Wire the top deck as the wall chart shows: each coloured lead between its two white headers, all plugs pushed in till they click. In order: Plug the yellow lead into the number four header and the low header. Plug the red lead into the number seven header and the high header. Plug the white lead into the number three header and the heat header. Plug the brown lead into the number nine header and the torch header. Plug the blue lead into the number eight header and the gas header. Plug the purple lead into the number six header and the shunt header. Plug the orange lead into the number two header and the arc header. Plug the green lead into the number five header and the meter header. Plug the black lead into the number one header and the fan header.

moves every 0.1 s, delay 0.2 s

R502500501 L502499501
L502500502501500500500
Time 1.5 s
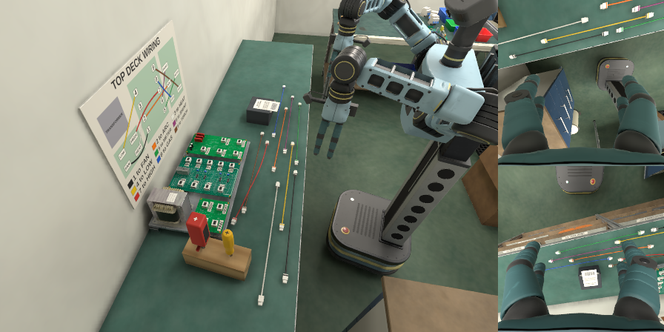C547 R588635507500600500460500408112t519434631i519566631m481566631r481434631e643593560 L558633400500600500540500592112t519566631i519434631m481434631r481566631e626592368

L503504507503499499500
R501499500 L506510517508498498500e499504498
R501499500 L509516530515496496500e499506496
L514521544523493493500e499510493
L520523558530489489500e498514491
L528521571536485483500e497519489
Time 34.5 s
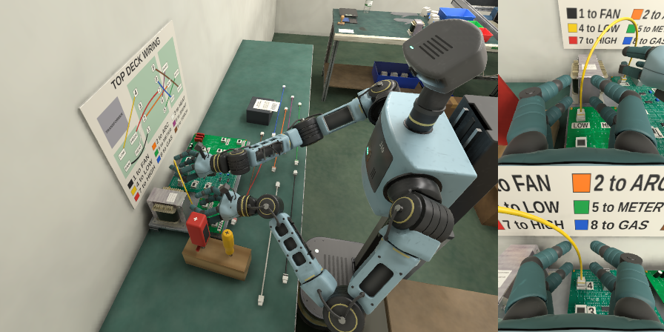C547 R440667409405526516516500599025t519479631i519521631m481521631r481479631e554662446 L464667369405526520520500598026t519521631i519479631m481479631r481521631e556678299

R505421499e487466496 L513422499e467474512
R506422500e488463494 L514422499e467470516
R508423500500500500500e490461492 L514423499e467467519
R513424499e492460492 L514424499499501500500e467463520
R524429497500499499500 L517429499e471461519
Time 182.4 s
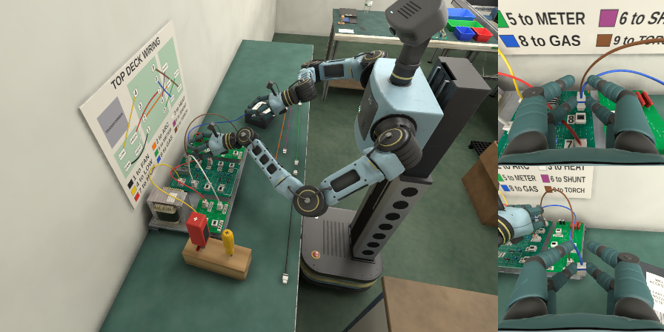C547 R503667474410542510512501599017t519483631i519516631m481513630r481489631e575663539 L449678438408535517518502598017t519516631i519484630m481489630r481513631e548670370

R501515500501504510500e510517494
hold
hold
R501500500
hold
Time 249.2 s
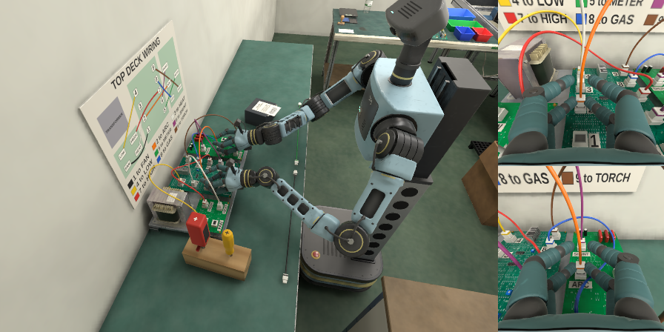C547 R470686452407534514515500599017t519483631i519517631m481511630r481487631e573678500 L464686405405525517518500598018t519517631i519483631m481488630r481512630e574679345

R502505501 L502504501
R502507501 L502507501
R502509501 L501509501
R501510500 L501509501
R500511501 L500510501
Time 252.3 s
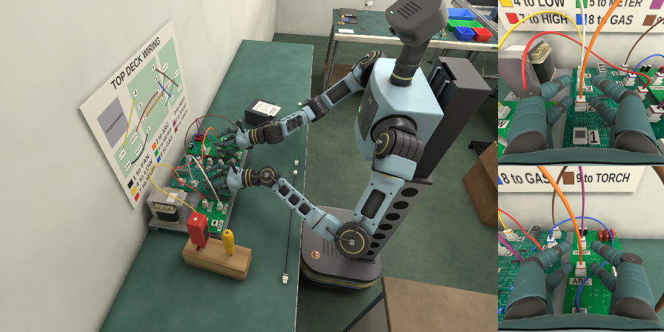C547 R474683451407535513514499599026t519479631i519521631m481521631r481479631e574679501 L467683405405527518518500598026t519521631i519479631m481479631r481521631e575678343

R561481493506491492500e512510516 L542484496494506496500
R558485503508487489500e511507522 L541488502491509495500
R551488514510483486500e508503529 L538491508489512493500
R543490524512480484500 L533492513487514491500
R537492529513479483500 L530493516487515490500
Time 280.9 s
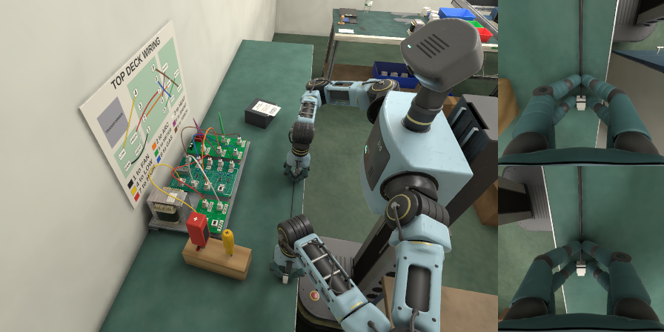C547 R546705426500600500402500518000t519493631i519508631m481515631r481485631e572655498 L529705334500600500598500481000t519506631i519494631m481487631r481513631e568642269

Rt500506499i500493499
Rt500509496i500487494m500490497r500510497 Lr500457466
Rt500521488i500470481m500473486r500528486
Rt500530478i500458464m500460472r500540472
Rt500532476i500456460m500458468r500542468
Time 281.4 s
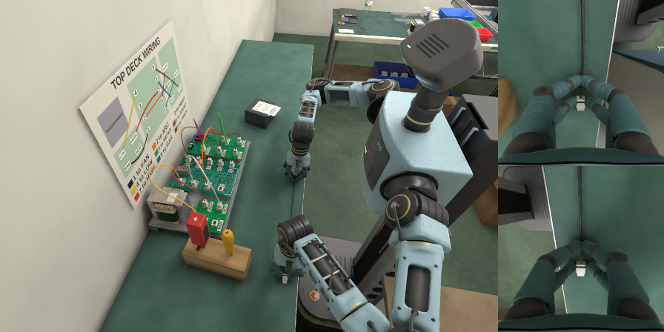C547 R545705426500600499402500519000t519495632i519507633m481513631r481486631e572655498 L529705334500600500598500481000t519505630i519495631m481488631r481512631e568642269

Rt500531477
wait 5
Ri500457461
Lt500484489i500529479
Lt500512501i500493500
Li500491500
Li500490501
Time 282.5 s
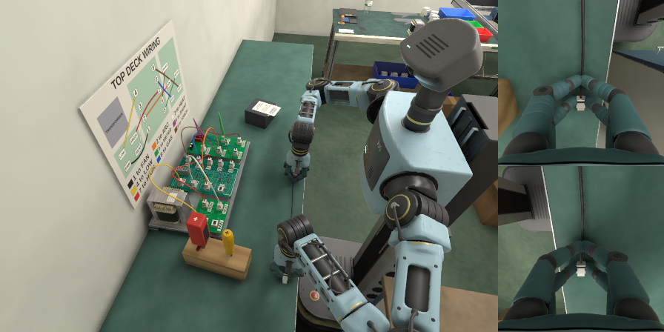C547 R545705426500600500402500519000t519497631i519506632m481512630r481488630e572655498 L529705334500600500598500481000t519505630i519495630m481488631r481512631e568642269

Li500491501
Lt500502500
Lt500503500
hold
Lt500501500i500499500
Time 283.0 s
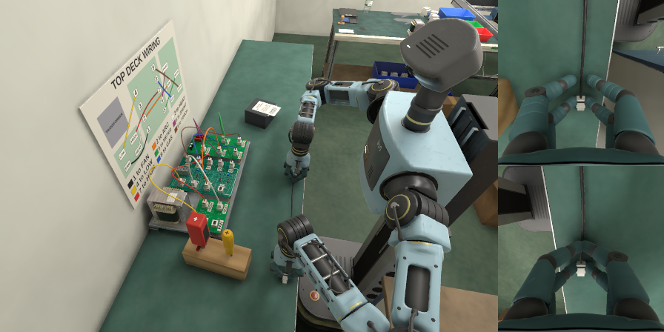C547 R545705426500600500402500519000t519497631i519506632m481512630r481488630e572655498 L529705334500600500598500481016t519516631i519485631m481488631r481512631e568642269

Lt500499500
hold
hold
hold
hold
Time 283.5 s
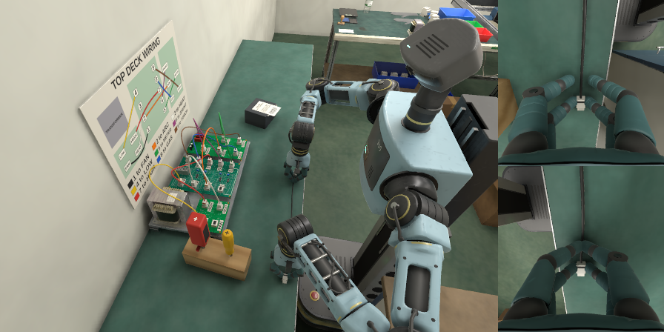C547 R545705426500600500402500519000t519497631i519506632m481512630r481488630e572655498 L529705334500600500598500481018t519517631i519483631m481488631r481512631e568642269

Rm500460469r500540469
hold
hold
hold
hold
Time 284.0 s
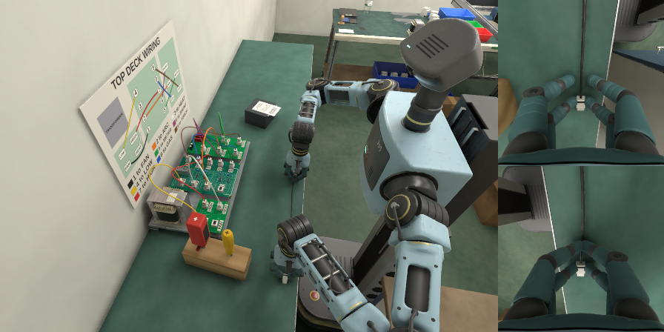C547 R545705426500600500402500519000t519497631i519506632m481511630r481489630e572655498 L529705334500600500598500481017t519517631i519483631m481488631r481512631e568642269

hold
hold
hold
hold
hold
hold
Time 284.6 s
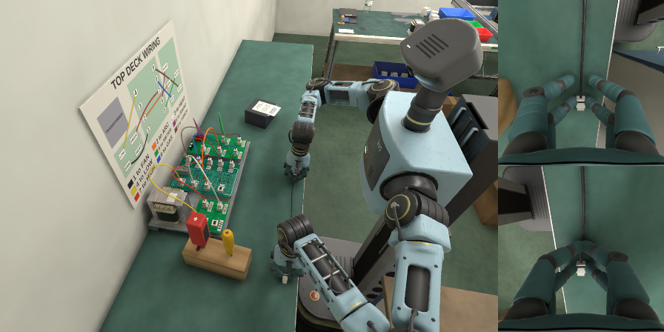C547 R545705426500600500402500519000t519497631i519506632m481512630r481488630e572655498 L529705334500600500598500481017t519517631i519483631m481488631r481512631e568642269

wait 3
Rt500525482i500461468
Rt500496498i500493494
Rt500486500i500508499
Ri500508499
Ri500510501
Ri500507501
Rt500497500
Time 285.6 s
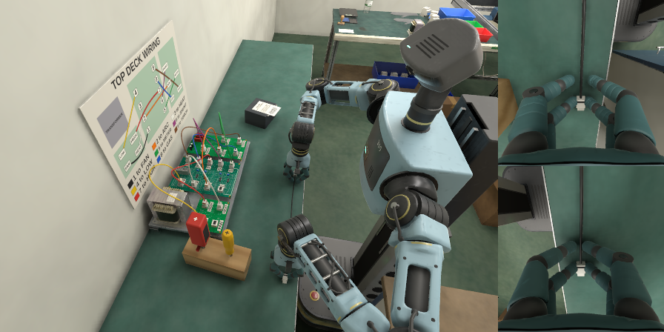C547 R546705426500600500402500519012t519484631i519512631m481511630r481489630e572656498 L529705334500600500598500481017t519517631i519483631m481488631r481512631e568642269

hold
hold
hold
hold
hold
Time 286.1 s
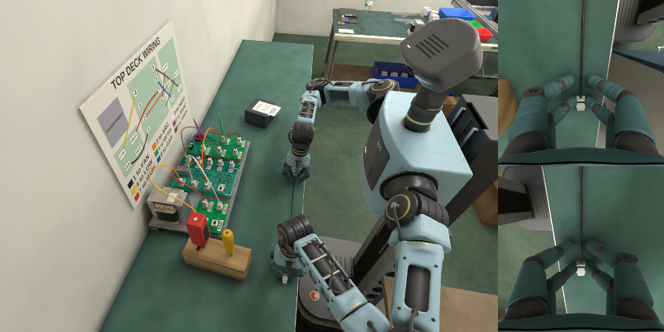C547 R546705426500600500402500518017t519482631i519515631m481512630r481488631e572656498 L529705334500600500598500481017t519517631i519483631m481488631r481512631e568642269

hold
hold
hold
hold
hold
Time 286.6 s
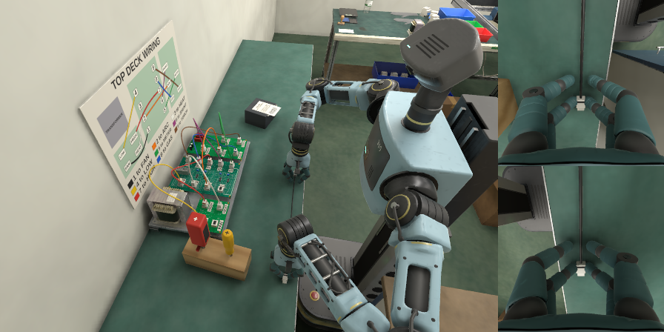C547 R546705426500600500402500518018t519481631i519515631m481512630r481488631e572656498 L529705334500600500598500481017t519517631i519483631m481488631r481512631e568642269

hold
R501491500 L501491501
R500482501 L500481502500499501500
R494472505498503503500 L494471508503495503500
R486467512495507507500 L487467515507491505500
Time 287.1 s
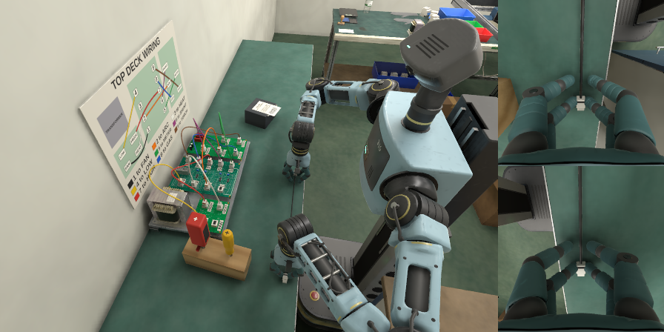C547 R545703426500600500402500518018t519481631i519516631m481511630r481488631e571655498 L529702334500600500598500482017t519517631i519483631m481488631r481512631e568641269

R477469520491512511500 L478469523512487508500
R471474525488515514500 L472474529516483510500
R468479529487517516500 L469478532518481512500
R467481529487518517500 L468480532518480513500
R467482527487518517500 L468482531519480513500
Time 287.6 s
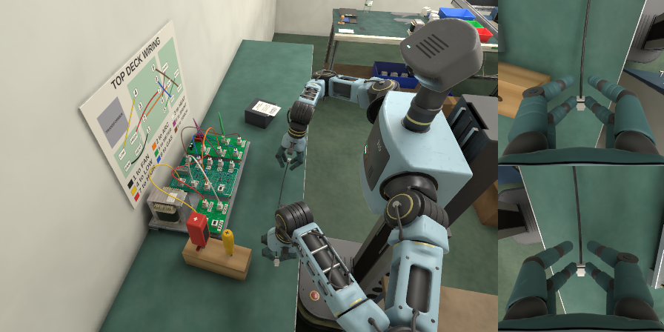C547 R535690434483598487408488536018t519481631i519516631m481512631r481488631e581649506 L518690345486598516599513504017t519517631i519483631m481488631r481512631e566643271

R467483523486519518500 L468483529519479513500
R467484519486519518500 L468484527520479514500
R467485515485519519500e523493509 L469484526520478515500
R467485511485519519500 L470486524520478515500
R468486507485520519500 L471486522520478515500
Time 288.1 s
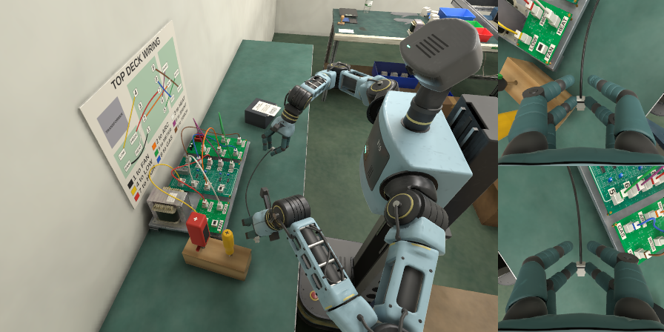C547 R518682443453585477427477565018t519481631i519516631m481512631r481488631e594645513 L503682358459585534588526540017t519517631i519483631m481488631r481512631e562649273

R469488502485521520500 L472488520521477515500
R471490497484522520500 L475490517522476516500
R475494490483522521500 L479493513523475516500
R478496482483522521500 L483495508523475517500
R481498474484521521500 L486498504522476516500
